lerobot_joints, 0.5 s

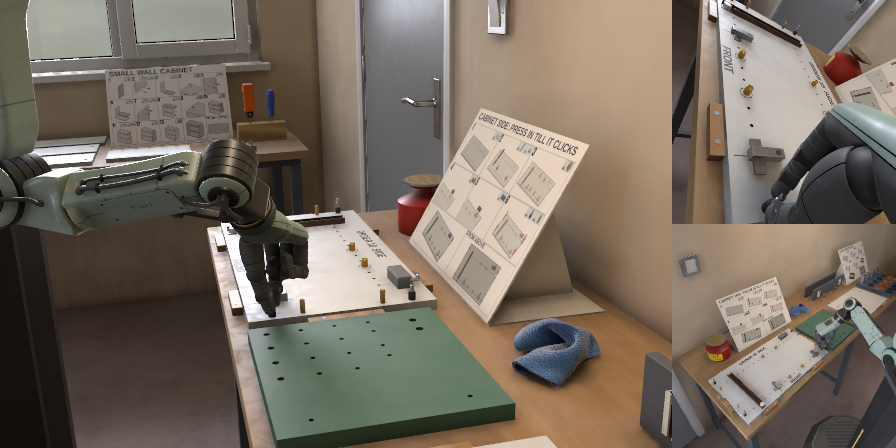R joints -16 -9 111 39 -96 -78, 336 215 25, -1 4 -100, -19 98 4, 0, tips 19 42 148, 22 67 151, 8 53 80, -14 50 71. Torso joints 733. Base. Camera 1021 -616 457, -54 79 -28, 83 55 -4
{"j1.pos": -16.5, "j2.pos": -9.2, "j3.pos": 110.9, "j4.pos": 39.3, "j5.pos": -95.6, "j6.pos": -78.2, "grip.pos": 0, "thumb_x.pos": 18.6, "thumb_y.pos": 42.4, "thumb_z.pos": 148.4, "index_x.pos": 22.2, "index_y.pos": 66.5, "index_z.pos": 150.6, "middle_x.pos": 7.8, "middle_y.pos": 52.8, "middle_z.pos": 79.9, "ring_x.pos": -13.5, "ring_y.pos": 50.3, "ring_z.pos": 71.4, "t1.pos": 732.8, "forward.pos": 0.0, "left.pos": 0.0, "turn_left.pos": 0.0}

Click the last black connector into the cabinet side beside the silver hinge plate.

{"j1.pos": -16.5, "j2.pos": -7.6, "j3.pos": 117.4, "j4.pos": 40.1, "j5.pos": -101.9, "j6.pos": -72.9, "grip.pos": 18, "thumb_x.pos": 19.5, "thumb_y.pos": 26.4, "thumb_z.pos": 148.4, "index_x.pos": 19.9, "index_y.pos": 83.8, "index_z.pos": 149.9, "middle_x.pos": 7.8, "middle_y.pos": 52.7, "middle_z.pos": 87.8, "ring_x.pos": -13.5, "ring_y.pos": 48.7, "ring_z.pos": 78.3, "t1.pos": 732.8, "forward.pos": 0.0, "left.pos": -0.1, "turn_left.pos": 0.0}
